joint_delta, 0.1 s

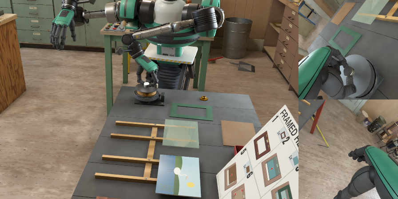R joints 55 75 -18 116 -107 88 -150, 488 -348 245, 0 0 -100, 100 0 0, 96, tips 15 -12 123, 21 106 124, 4 106 125, -13 107 122, -28 104 102. L joints 110 4 -109 91 90 -107 162, 444 3 72, 0 0 -100, -21 -98 0, 10, tips 18 -30 106, 18 -64 108, 7 -45 62, -10 -42 56, -22 -41 51. Torso joints 218. Base. Camera 1649 354 644, -86 -24 -45, -28 96 3

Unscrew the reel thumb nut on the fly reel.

R497501500500500498500500 L511496493498511506497490t501492497i502511495m500500500r500500500l501501501
